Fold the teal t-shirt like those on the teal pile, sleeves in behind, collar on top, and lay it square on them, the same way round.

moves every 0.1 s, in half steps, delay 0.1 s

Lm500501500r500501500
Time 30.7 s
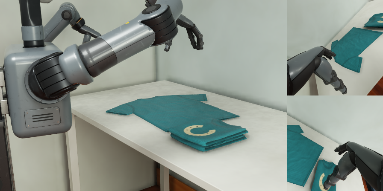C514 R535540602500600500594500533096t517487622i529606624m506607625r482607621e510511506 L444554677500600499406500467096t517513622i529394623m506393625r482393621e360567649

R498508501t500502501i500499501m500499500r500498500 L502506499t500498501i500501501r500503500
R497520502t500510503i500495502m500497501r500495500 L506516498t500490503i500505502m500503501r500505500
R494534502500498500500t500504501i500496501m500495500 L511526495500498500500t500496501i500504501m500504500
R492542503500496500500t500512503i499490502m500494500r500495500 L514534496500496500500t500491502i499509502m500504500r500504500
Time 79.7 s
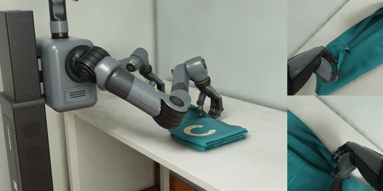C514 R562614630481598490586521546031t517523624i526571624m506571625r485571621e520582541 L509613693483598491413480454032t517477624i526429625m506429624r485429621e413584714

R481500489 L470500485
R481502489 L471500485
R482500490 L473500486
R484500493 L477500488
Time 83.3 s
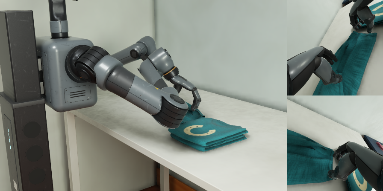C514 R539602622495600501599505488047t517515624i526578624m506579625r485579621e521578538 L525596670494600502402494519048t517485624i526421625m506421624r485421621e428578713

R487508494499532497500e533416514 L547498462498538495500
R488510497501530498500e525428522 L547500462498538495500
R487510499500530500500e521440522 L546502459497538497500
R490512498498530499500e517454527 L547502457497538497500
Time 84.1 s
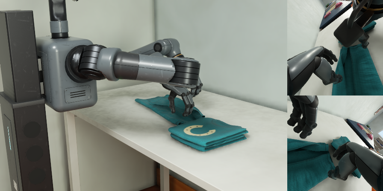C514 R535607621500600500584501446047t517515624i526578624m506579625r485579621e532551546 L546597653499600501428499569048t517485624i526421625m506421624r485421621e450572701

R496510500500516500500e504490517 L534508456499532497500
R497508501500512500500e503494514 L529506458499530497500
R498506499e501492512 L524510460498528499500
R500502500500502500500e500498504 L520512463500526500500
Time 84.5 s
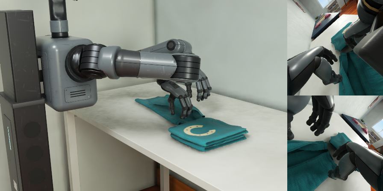C514 R534609621500600500577500436047t517515624i526578624m506579625r485579621e533549550 L553598643500600500447500585048t517485624i526421625m506421624r485421621e460567692

R500498500 L519520467500524500500
L516526468500522500500
L513530471500518500500
L511530474501516498500
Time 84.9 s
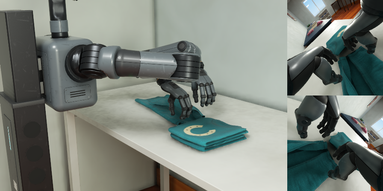C514 R534609621500600500577500436047t517515624i526578624m506579625r485579621e533548550 L557603636500600499463500593048t517485624i526421625m506421624r485421621e466564682

L509528480501514498500
L507522484500512500500
L505512489
hold
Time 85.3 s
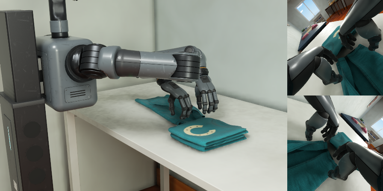C514 R534609621500600500577500436047t517515624i526578624m506579625r485579621e533548550 L560608631500600500474500597048t517485624i526421625m506421624r485421621e470562674

hold
hold
hold
R500506500e501494503 L498506499500498500500
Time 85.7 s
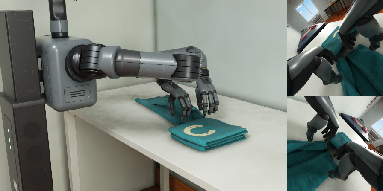C514 R533609621500600500577500436047t517515624i526578624m506579625r485579621e533548550 L560609631500600500474500597048t517485624i526421625m506421624r485421621e470562673

R499514502e501494507 L495514498500496500500
R497520501e501494507 L493520497500496500500
R497522501e501494507 L493524497500494500500
R498522499e501494507 L495522498
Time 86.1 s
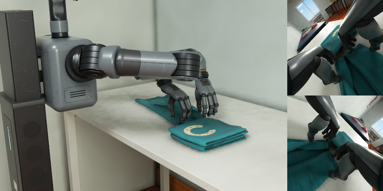C514 R533612622500600500577500436047t517515624i526578624m506579625r485579621e533547551 L559611630500600500472500596048t517485624i526421625m506421624r485421621e469564674

R499516502e501494507 L495518498500496500500
R499508502e501494507
hold
hold
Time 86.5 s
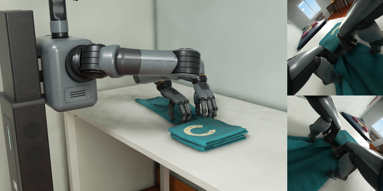C514 R533615622500600500577500436047t517515624i526578624m506579625r485579621e533546552 L558615630500600500469500595048t516485624i526421625m506421624r485421621e468568676

R501500498
L500502500
hold
Lt501501500
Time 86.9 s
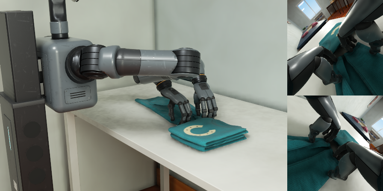C514 R533615622500600500577500436047t517515624i526578624m506579625r485579621e533546552 L558615630500600500469500595048t516485624i526421625m506421624r485421621e468568676

hold
R500502500 L500504500
R500506500 Li500499500
R500508500 L500504500
R500506500 L500506500
R500506500
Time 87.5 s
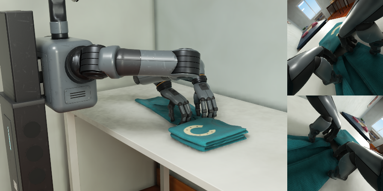C514 R533616622500600500577500436047t517515624i526578624m506579625r485579621e533546552 L558615630500600500469500595048t517485624i526421625m506421624r485421621e468568675

Ri500501501
R500506500 L500506500
Rm500501500
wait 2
R500508500t500502500i500499500r500497500 L499506502500500500500t500498500i500501500r500503500
R499506502t501509499i500494499m500498500r501494500 L498506504t500489499i500506500m500503500r500505500
R496506505t501520497i499489498m500495499 L499508506t502477496i499512498m500506499
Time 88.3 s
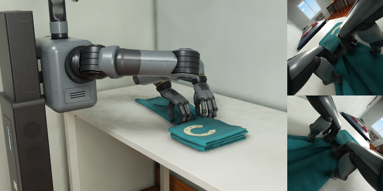C514 R533616622501600500577500436047t517515624i526578625m506579624r485578621e533546553 L558615630500600500470501595048t517485623i526421625m506421624r485422621e468568675

R495506507t503532491i498481496m500490498r500496500 L499508508t503465490i498520496m500511498r500504500
R498506505t503534487i498478494m500488497r500496500 L499506508t504466487i498522494m500513497r500505500
R498506505t502523491m500489498r501494500 L499504508t502479492i499516496m500511498r501507500
R496504505t501509497i499490498m500492499r501493500 L497504507t501492498i499511498r501508500
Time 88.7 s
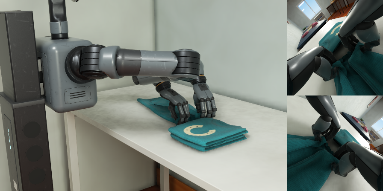C514 R532617623500600500577500436006t519544617i525562622m506570622r485572621e533547554 L558616631500600499469501595006t518456617i525436622m506432622r485428621e467569676

R495504507t501506499i499491499m500495500r501493500 L497506507t501496500i499510499m500503501r501507500
R495504507m500495500r501494500 L499506508t501497500m500502501r501506500
R495506507t500505499m500495500r500495500 L498508510t501498500i499509498r500505500
R497508507499500502500t501508497i499490497m500494499r500496500 L500508511t501497500m500503500r500504500
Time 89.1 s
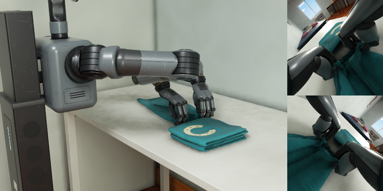C514 R532616623500600500577500436004t519543619i525561623m506565623r486564621e533547555 L557616632500600499470501595004t518457619i525437624m506437623r486437621e467569677

R497506507t500507498m500495499r500497500 L500508511t501498500r500503500
R495506507t501515494i499486496m500493498 L500508511t501491497i499511497m500504499
R496506505t502519491i499484494m500492497r500498500 L498508510t502484493i499516495m500506498r500502500
R496508505t503523489i498481493m500490497r500498500 L498508510t504477489i498520493m500508497
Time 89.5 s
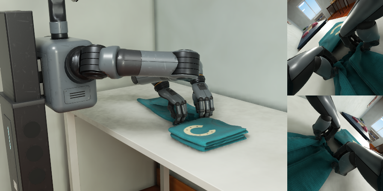C514 R531616625500600500576500436003t518543619i525561623m506563624r486560621e533548556 L557616633500600499470501595003t517458620i525437624m506440623r486441621e466569678

R495508507t503524487i498480492m500490496r500498500 L500508511t504476488i498521492m500508497
R495506507t503524487i498479492m500489496r500498500 L499510513t504475487i498522491m500508497r500502500
R495508507t503525487i498478491r500497500 L499510513t504475486i498524491m500509497
R497508507m500488496 L498508510t504475486r500502499
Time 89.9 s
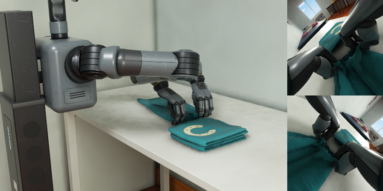C514 R530616625500600500576500436002t518544620i525561624m506563624r486558621e534548557 L556616634500600499469501595000t517456620i525437625m506441623r487443621e466570679

Rt503526486 Lt504474486i498525490m500510496
R499506502i498477491r500498499 Li498525490m500510496r500502500
Rm500488495 Lt505473485
Ri498477490 Li498526490r500502500
Rt504527485i498477490m500487495r500498500 Li498526489m500511495
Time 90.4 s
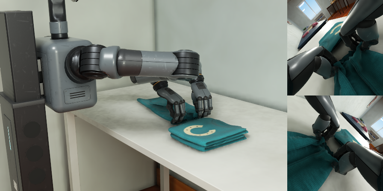C514 R530616626500600500576500436002t518543620i525560625m506562625r487556621e534548558 L556615635500600499469501595000t517456620i525437625m506442624r487446621e465570680

Lt505472485
Li498526489r500501500
Ri498476490
R499508502t503528485 Lt505472484e499494502
Li498527489m500511495e501480512
Ri498476489m500487494r500498499 Le504470517
Rt504529484 L501508503r500501500e504466517
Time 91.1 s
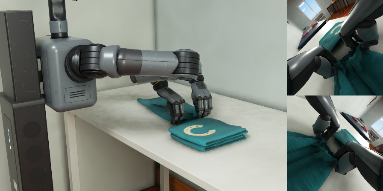C514 R530616626500600500576500436001t518543621i525560625m506561625r487555622e534548558 L556615635500600499469501595000t517456621i525437626m506442624r487447621e466568681

R499504502m500486494 L502506505t505471484i498527488e505468513
R498492504e500480504 L503494508m500511495e501476512
R499478506499498502500e503460508 L503480512
R498462510500496500500e500450509 L500464515502498501500
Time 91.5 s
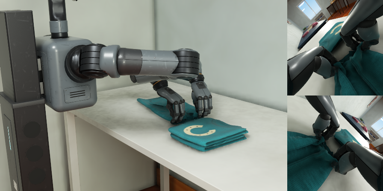C514 R530615626500600500577500436001t518543621i525560625m506561625r487554621e534546559 L556615636500600499469501595000t517456621i525438626m506443624r487448621e467561684

R494452515500496500500r500499500e500444511 L498452519i498527488m500512495
R492450518500494500500i498475489e496442518 L497448523
R494450524500494500500e494438519 L498448530t505470483r500501500
R493452532501494503500e490438528 L497452538500498500500i498527488
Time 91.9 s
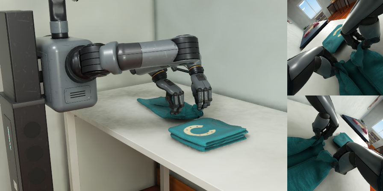C514 R529606629500600500579500438001t518543621i525560625m506561625r487553621e533535562 L556606640500600500468500595000t517456621i525438626m506443625r487448621e466557687

R490452542501492503500e486436537 L493454545
R487452549501492503500e482434542 L489454554500498500500
R485458555503492503500e478442545 L485458559
R483462558503492503500e481462544 L484464561500498500500e478478534
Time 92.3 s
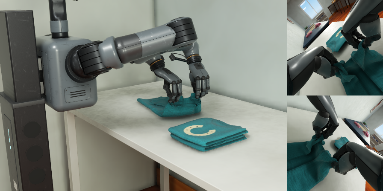C514 R527596638498600500582502443001t519543621i525560625m506561625r487553621e530521569 L555596649500600500467500594000t517456621i525438626m506443625r487449621e464553693

R482470556503492503500e486480542 L484472561e479480532
R483476554501492503500e483478543 L483478558
R483480549501492503500e479474543 L481482553502498501500
R482484547502492501500e481484538 L482486551
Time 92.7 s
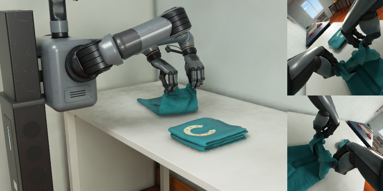C514 R523589650496600502585504447001t519543621i525560625m506561625r487553621e527514579 L551589662500600500466500594000t517456621i525438626m506443625r487449621e459549700

R484488541502492501500e488498532 L484490546500498500500
R487492534502494501500e491500526 L487494536
R491496525 L491496526e490486513
R496498514 L496498514
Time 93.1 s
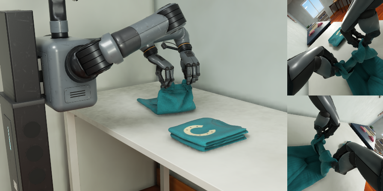C514 R520587659495600502588505452001t519543621i525560625m506561625r487553621e523512586 L548587672500600501465500594000t517456621i525438626m506443625r487449621e455549704

hold
hold
hold
hold
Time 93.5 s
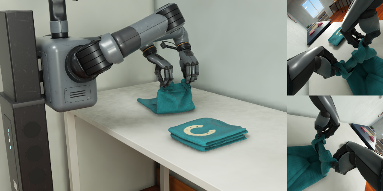C514 R519586661495600502588506452001t519543621i525560625m506561625r487553621e523512587 L547587674500600501465499594000t517456621i525438626m506443625r487449621e454547705

R498500499500498500500t503530484r500499500
hold
hold
hold
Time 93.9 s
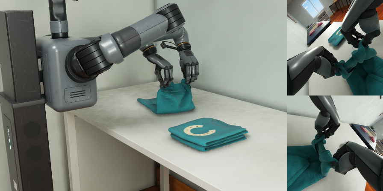C514 R519587661495600502588506453001t519543621i525560625m506561625r487552621e523512587 L547587674500600501465499594000t517456621i525438626m506443625r487449621e454547705

hold
Ri498474488
Rm500486493
hold
Rm500486494 L499500502
R495500511 L493500512
R490500524502496501500 L487500525498498499500
R481500538502494501500t504530483 L481502538495498498500
R478502545501494503500 L478502545492500499500
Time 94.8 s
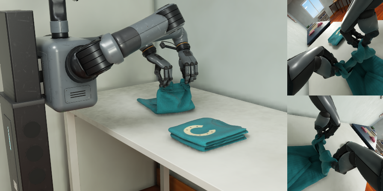C514 R518587663495600503588506454001t519543621i525560625m506561626r487552621e522513589 L546587676500600500464500593000t517456621i525438626m506443625r487449621e453547707

R476506551501494503500 L472504553494500499500
R473510556501492503500 L471506557495498498500
R472512560503492503500 L469512561493498497500
R468514563503492503500e472514549 L467516564491498496500e464508523
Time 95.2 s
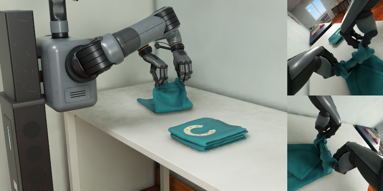C514 R513588674493600503590508458001t519543621i525560625m506561626r487552621e519515598 L541588687502600495463505593000t517456621i525438626m506443625r487449621e446550712

R467522564505492504500e469518550 L467524566491498496500e464502522
R470530563505492504500e469526550 L467530566490498498500e468508519
R472536560502492505500 L468534563492498499500m500512494e475514513
R472536558502492505500 L470538559493500497500e478514510
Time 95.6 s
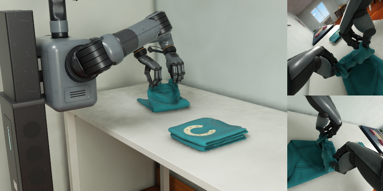C514 R506593687489599504592512463001t519543621i525560625m506561625r487552621e512520609 L534593701505599488462513592000t516456621i525438626m506443625r487449621e439552717

R475538552503492503500 L472538553495500498500e482508507
R475540548503492503500 L474540550495500498500
R478538541503492503500 L477538542496500498500
R482536536503494503500 L479538537496500500500i498528488
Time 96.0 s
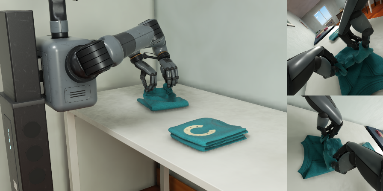C514 R500601699485599504594515469001t519543621i525560625m506560625r487552621e505527618 L528601713507598483462518591000t516456621i525438626m506443625r487449621e435554718

R486530527504496502500 L485532529e499504497
R489526521502496501500 L489526521498500499500
R493514512 L493514512
hold
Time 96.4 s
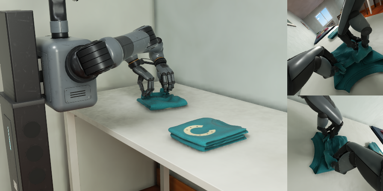C514 R497608705484599504595517473001t519543621i525560625m506560625r487552621e500533623 L524608719507598481462521590000t516456621i525439626m506443625r487449621e435556718

L500500500
hold
hold
R500500500
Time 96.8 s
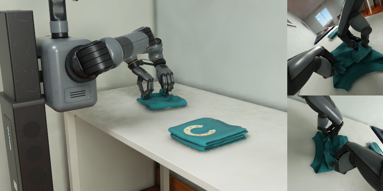C514 R497608706484599505595517473001t519543621i525560625m506560625r487552621e499534624 L524609720508598481462521590000t516456621i525439626m506443625r487449621e435557718

hold
hold
R501492498500498500500 L501490498
R501482498500496500500 L503480499
R501474498501496498500 L503472497
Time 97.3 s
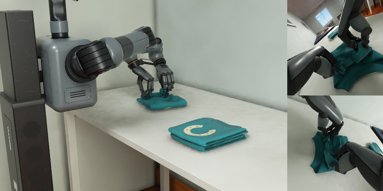C514 R497607706484599504595517474001t519543621i525560625m506560625r487552621e499534623 L524607720508598481462521590000t516456621i525439626m506443625r487449621e435557718

R502472496501496498500 L502470495e500478504
R502470495499496497500 L503468493e496472505
R504468491499496497500 L506466492502500501500
R506464492499496497500 L507464488
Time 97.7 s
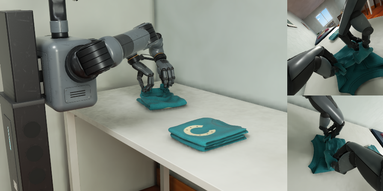C514 R497601705485599504596515476001t519543621i525560625m506560625r487552621e501530622 L525601719508598481462520590000t516456621i525439626m506443625r487449621e434552719

R505464489 L508462486502500501500e499476502
R506462485499500497500 L509460484504500502500t506469483e499466502
R507460484e508470486 L511460481504500502500e502470501
R510458478499502497500e509466484 L511458474505500502500r500501500e502470501
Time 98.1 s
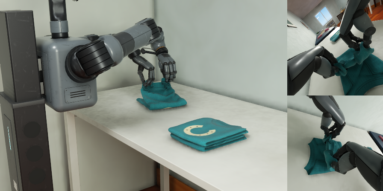C514 R499593702487599503597513477001t519543621i525560625m506560625r487552621e503525619 L527593716507598483462518591000t516456621i525439626m506443625r487449621e434547719

R511458474499504497500 L515458471507498503500e505470498
R514460469499506497500 L516460468507498503500e506468496
R515462465499506497500 L517464462509498504500e509466495
R517466462497506497500 L520468459510500502500
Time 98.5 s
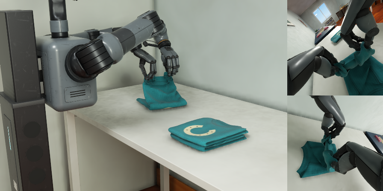C514 R502584697489599503596511474001t519543621i525560625m506560625r487552621e506519615 L530584710504599488460513591000t516456621i525438626m506443625r487450621e436541719

R518472458497506497500 L521472457511500505500
R522472455497506497500t503530483 L523472453511500505500i498528487
R522476451499506497500 L522474449511500505500m500513494
R523482447499506497500m500486493 L523484447507500503500t506469482
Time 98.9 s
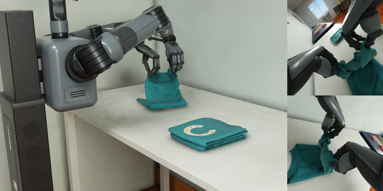C514 R506578687492600503595508470001t519543621i525560625m506560626r487552621e510514608 L534578700501600497460504591000t516456621i525438626m506443625r487450621e439535717

R524490445499504497500 L525492443505500502500
R524500445497504497500e513468455 L526500441e522492484
R525506443497504497500e508462456 L526504441e522494484
R522508444499504497500e513476455 L523508442e522500484
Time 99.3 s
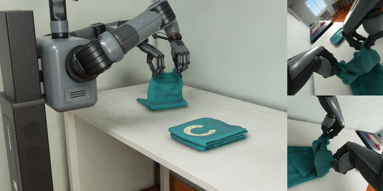C514 R512577676495600502594506466001t519543621i525560625m506560626r487552621e515509598 L540577688499600500460500591000t516456621i525439626m506443625r487450621e444533713

R521514448500504500500 L521514446e520506485
R521528452498506499500 L520528450e522510485
R516540463 L517540462498500499500
R503540493 L504540495497500497500
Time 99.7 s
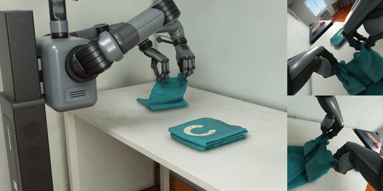C514 R516581665496600502593505463001t519543621i525560625m506560626r487552621e519506590 L544582677499600500460500592000t516456621i525439626m506443625r487450621e449534709

R492530523 L491532526495498496500
R482526547500498500500 L479524552491498496500
R477524558 L476522559489498495500
R478524556500496500500 L478524556491498496500
